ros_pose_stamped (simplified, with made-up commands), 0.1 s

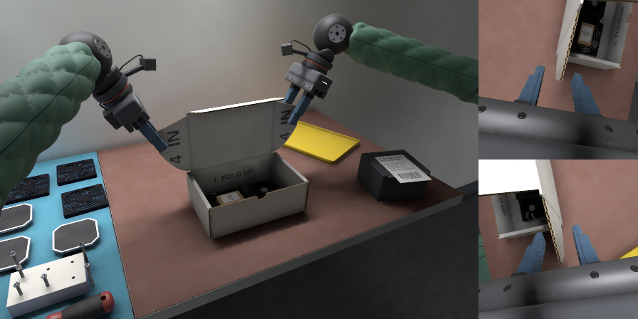R 866 67 992, 0 50 -87, 100 -1 0, 40. L 869 385 993, 0 -50 -87, -100 0 0, 40. Base. Camera 218 493 1317, 79 -36 -50, -42 -91 0
right_pose: {position: {x: 0.8663, y: 0.0669, z: 0.9922}, orientation: {x: -0.686, y: -0.680, z: -0.184, w: 0.183}}
right_gripper: {position: 0.0403}
left_pose: {position: {x: 0.8688, y: 0.3846, z: 0.9926}, orientation: {x: 0.682, y: -0.685, z: 0.182, w: 0.181}}
left_gripper: {position: 0.0400}
base: {forward: 0.0000, left: 0.0000, turn_left: 0.000}

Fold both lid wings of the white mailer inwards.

right_pose: {position: {x: 0.8657, y: 0.0606, z: 0.9915}, orientation: {x: -0.686, y: -0.680, z: -0.184, w: 0.183}}
left_pose: {position: {x: 0.8692, y: 0.3782, z: 0.9925}, orientation: {x: 0.679, y: -0.688, z: 0.182, w: 0.183}}
base: {forward: 0.0000, left: 0.0001, turn_left: 0.000}
